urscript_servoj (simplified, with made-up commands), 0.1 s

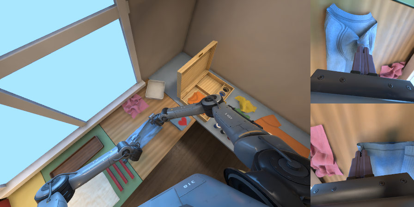R joints 48 27 -104 79 -21 -37 11, 448 -97 37, 38 13 -92, -86 -30 -40, 2. L joints 39 31 -97 101 -48 -72 69, 316 123 84, 38 14 -92, 86 31 40, 2. Torso joints 621. Base. Head -25 67. Camera 213 -24 951, 36 -17 -92, -42 -91 0
right: servoj([0.8406, 0.4697, -1.8185, 1.3845, -0.3742, -0.6544, 0.1975])
right: rq_move(250)
left: servoj([0.6729, 0.5337, -1.6848, 1.7684, -0.8408, -1.2513, 1.1968])
left: rq_move(251)
set_torso([0.621])
set_base([0.000, 0.000, 0.0000])
set_head([-0.4290, 1.1621])

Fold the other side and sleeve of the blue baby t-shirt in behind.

right: servoj([0.8325, 0.4787, -1.8542, 1.3963, -0.2825, -0.6681, 0.1610])
right: rq_move(255)
left: servoj([0.7025, 0.4976, -1.8037, 1.7400, -0.7210, -1.2796, 1.1892])
left: rq_move(250)
set_base([0.000, 0.000, -0.0001])
